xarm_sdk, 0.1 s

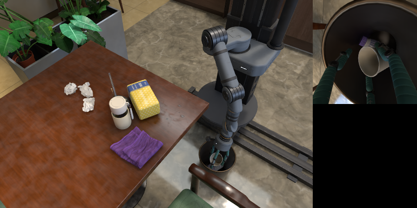R 437 178 190, 38 3 -92, -40 -90 -19, 81. Camera 1153 416 1626, -46 -45 -77, -64 77 -6
arm.set_servo_cartesian([437.0, 178.3, 190.1, -168.3, -19.2, -28.1])
arm.set_gripper_position(536)

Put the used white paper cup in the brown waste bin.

arm.set_servo_cartesian([437.1, 178.2, 190.1, -168.3, -19.2, -28.1])
arm.set_gripper_position(534)
